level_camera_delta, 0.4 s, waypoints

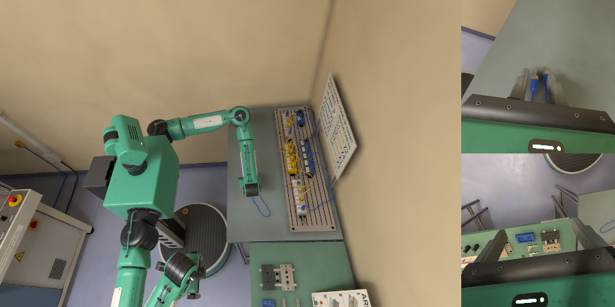R -229 926 96, 0 100 0, 0 0 100, 110. L -52 1236 660, -12 65 75, 99 0 16, 32. Base. Camera 1298, -10 83 55, 99 12 0

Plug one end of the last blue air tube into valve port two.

R500500500 L499514498501501500500 B500500500
